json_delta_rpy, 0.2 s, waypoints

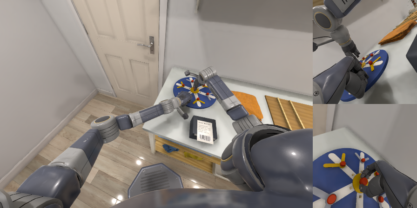R 590 -414 38, 0 0 -100, 85 -53 0, 18, tips 15 29 124, 24 61 125, 7 64 125, -10 42 56, -22 42 51. L 490 -325 20, 25 -48 -84, -39 74 -54, 0, tips 21 -44 80, 17 -47 124, 6 -43 74, -10 -40 66, -22 -38 60. Base. Head -12 53. Camera 105 -17 585, 59 -12 -80, -21 -98 0

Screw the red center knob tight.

{"right": {"position": {"x": -0.2, "y": -1.6, "z": -1.1}, "rotation": {"roll": 0.0, "pitch": 0.6, "yaw": -28.0}, "grip": 0.04, "thumb": {"thumb_x": 1.3, "thumb_y": 13.6, "thumb_z": -3.7}, "index": {"index_x": -1.5, "index_y": -6.0, "index_z": -2.0}, "middle": {"middle_x": -0.5, "middle_y": -8.0, "middle_z": -3.0}, "ring": {"ring_x": -0.2, "ring_y": 0.2, "ring_z": -0.2}, "little": {"little_x": 0.4, "little_y": 0.0, "little_z": -0.2}}, "left": {"position": {"x": -0.2, "y": 1.4, "z": -11.7}, "rotation": {"roll": 0.9, "pitch": 0.3, "yaw": 0.2}, "thumb": {"thumb_x": 0.0, "thumb_y": -0.4, "thumb_z": 0.0}, "index": {"index_x": 0.2, "index_y": 3.9, "index_z": -1.9}, "middle": {"middle_x": 0.0, "middle_y": 0.0, "middle_z": -0.1}, "ring": {"ring_x": -0.1, "ring_y": -0.7, "ring_z": 0.3}, "little": {"little_x": -0.3, "little_y": 0.0, "little_z": 0.6}}, "base": {"forward": -0.1, "left": 0.0, "turn_left": 0.0}}
